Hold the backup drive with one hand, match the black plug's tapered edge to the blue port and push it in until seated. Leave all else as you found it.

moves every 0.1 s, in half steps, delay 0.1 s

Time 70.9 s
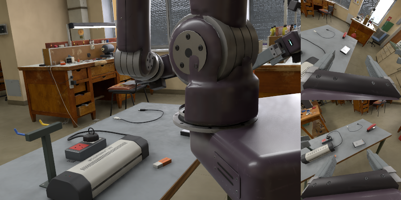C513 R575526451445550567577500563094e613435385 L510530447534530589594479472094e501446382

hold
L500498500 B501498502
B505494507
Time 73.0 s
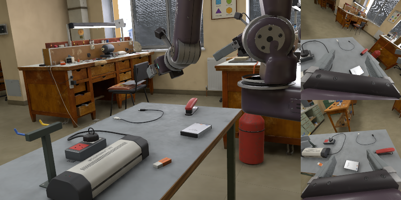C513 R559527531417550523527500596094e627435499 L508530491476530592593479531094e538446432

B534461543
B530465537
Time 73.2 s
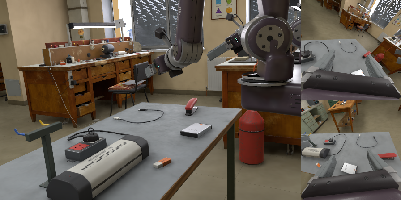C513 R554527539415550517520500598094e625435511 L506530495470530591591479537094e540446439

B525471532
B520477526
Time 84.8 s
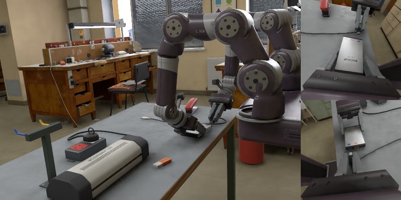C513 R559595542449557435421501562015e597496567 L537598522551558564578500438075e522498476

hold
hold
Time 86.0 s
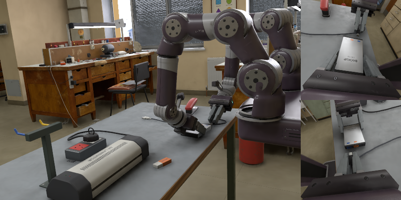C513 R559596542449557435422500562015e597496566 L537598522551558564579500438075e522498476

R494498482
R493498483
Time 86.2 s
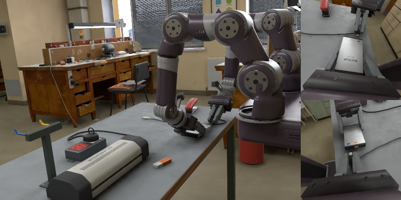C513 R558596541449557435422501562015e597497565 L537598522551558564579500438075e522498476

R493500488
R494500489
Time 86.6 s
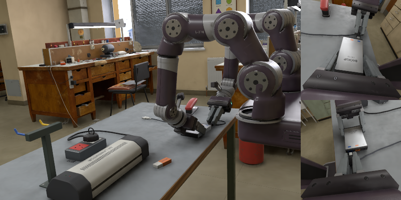C513 R557596538449556435421501562015e596497564 L537598522551558564579500438075e522498476

hold
R500498497
R499498496
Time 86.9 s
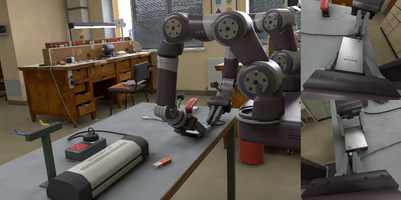C513 R557596538449556435422501562015e596497564 L537598522551558564579500438075e522498476

R498498497
R498498497
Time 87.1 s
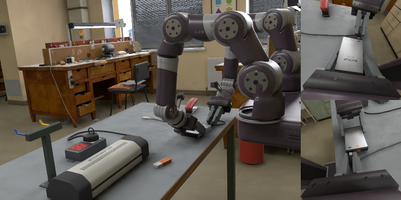C513 R557596538449556435422501562015e596497563 L537598522551558564579500438075e522498476

R497500492
R494500489498500501500
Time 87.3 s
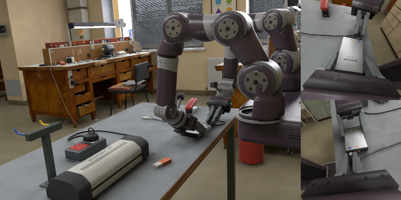C513 R556596537449556435422501562015e595497563 L537598522551558564579500438075e522498476

hold
hold
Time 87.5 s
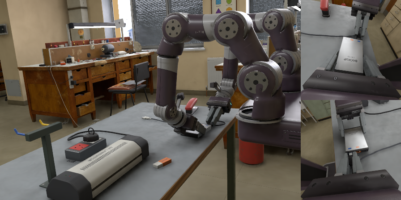C513 R556596537449556435422501562015e595497563 L537598522551557564578500438075e522498476

hold
R497498492 L503500500
R496500491
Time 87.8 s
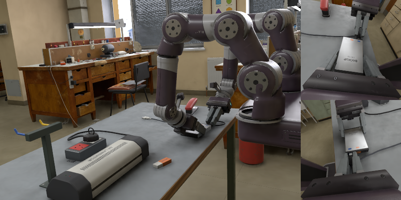C513 R556596537449556435422501562015e595497563 L537598522551557564578500438075e522498476

R493500488497500502500 L504500502
R490500487 L505500504
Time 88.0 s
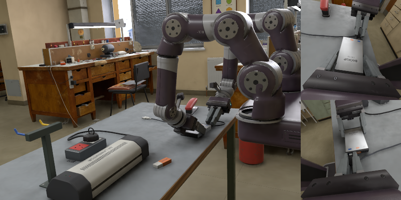C513 R555596536449556435422501562015e595497562 L537598522551558564578500438075e521498476

R489500486 L506500505
R489500486 L508500507
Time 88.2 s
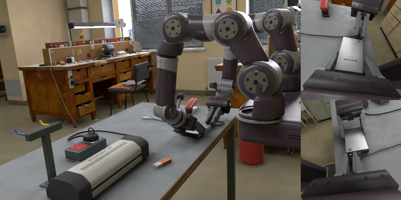C513 R555596536449555434422501562015e594498562 L537598522551558564578500438075e521498476

R490500487
R492500486498500504500 L509500508
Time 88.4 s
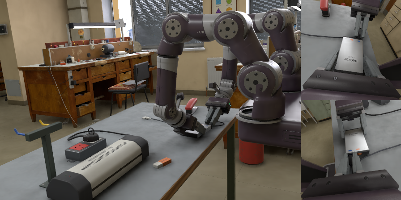C513 R555596535449556435422501562015e594497562 L537598522551558564578500438075e522497476

hold
hold
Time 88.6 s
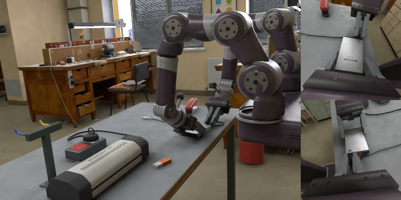C513 R554596535449556435422500562015e595497561 L537598522551558563578500437075e522497476

hold
R496498491498500501500 L508500504
R499498496 L507500502
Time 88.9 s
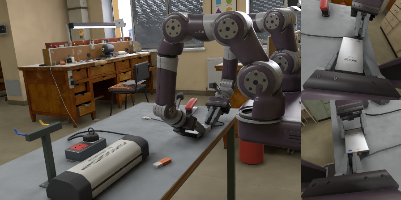C513 R554596535449556435422500562015e595497561 L537598522551558563578500437075e522497476

R502498499500500500500 L503500500
R505496504
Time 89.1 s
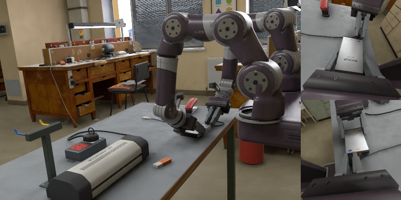C513 R554596535449556435422501562015e595497561 L537598522551558564578500438075e522497476

L502500499
hold
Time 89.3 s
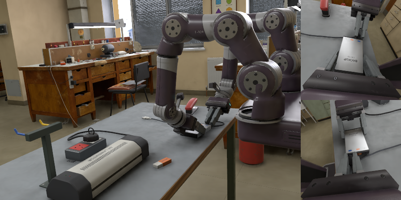C513 R555596535449556435422501562015e595497561 L537598522551557564578500438075e522498476

hold
R503498500502500499519 L502500499500500500519
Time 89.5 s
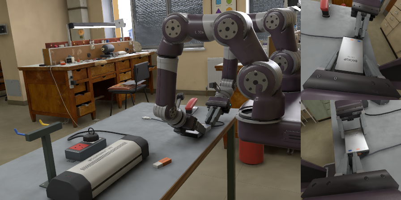C513 R555596535449556435422501562015e595497561 L537598522551557564578500438075e522498476

R502496499 L500498497
R504476502 L497480492
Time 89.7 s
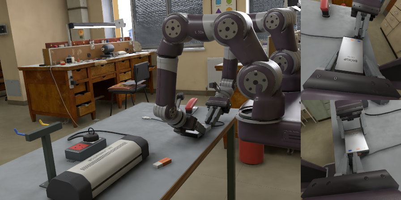C513 R555596535449556435422501562030e595497561 L537598522551557564578499438075e522498476

R506454508 L492456486
R511436512498500501500 L487436480
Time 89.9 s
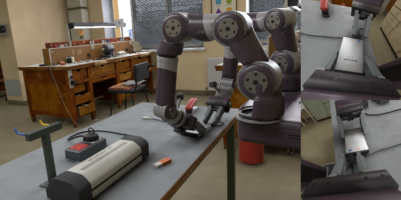C513 R555593536449557436422501563034e597493559 L536595522551557564578499438075e523494474

R514428512 L486430478
R513430510 L486436481500500500500
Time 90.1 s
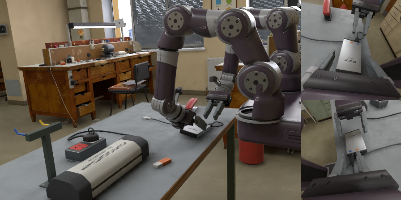C513 R556588537448557436422500563034e599490558 L535590520551557564579500438094e524491472

R510444510500498500500 L489446486
R505468506 L494468492
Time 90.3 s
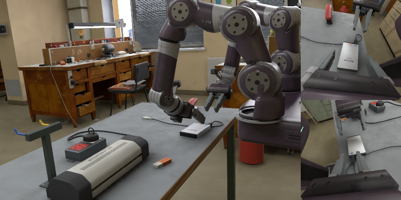C513 R558579539448557436422500563034e604482555 L533582517550558564579500438094e528484467

R501488502
L500498500
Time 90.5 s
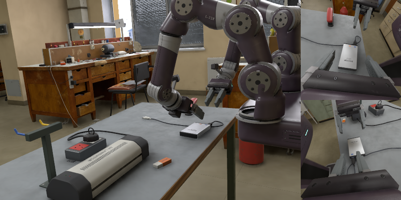C513 R558576539449557435422500562034e604481554 L533579517551558564579500438094e528483467

hold
hold
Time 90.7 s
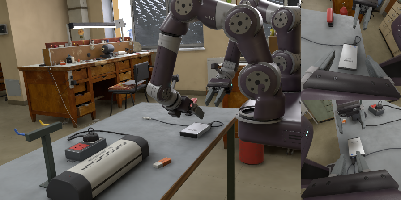C513 R558576539449557435422500562034e604481554 L533579517551558564579500438094e528483467

hold
hold
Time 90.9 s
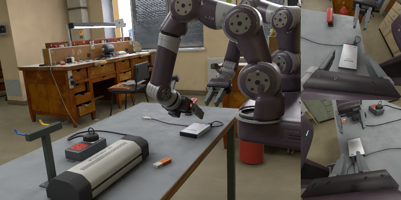C513 R558576539449556435422500562034e604481554 L533579517551557564579500438094e528483467

hold
hold
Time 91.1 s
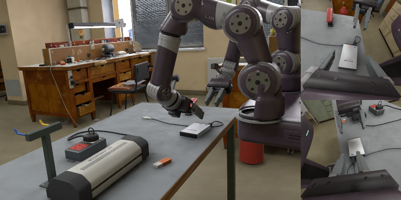C513 R558576539449556435422500562034e604482554 L533579517551557564579500438094e528483467

hold
hold
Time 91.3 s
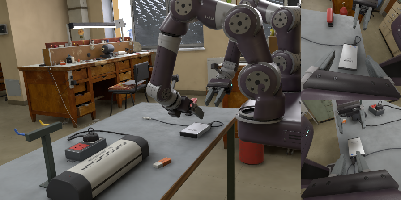C513 R558576539449556435422500562034e604482554 L533579517551557564579500438094e528483467

hold
hold
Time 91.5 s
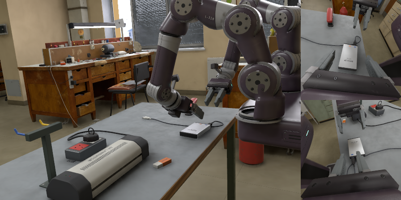C513 R558576539449556435422500562034e604482554 L533579517551557564579500438094e528483467

done
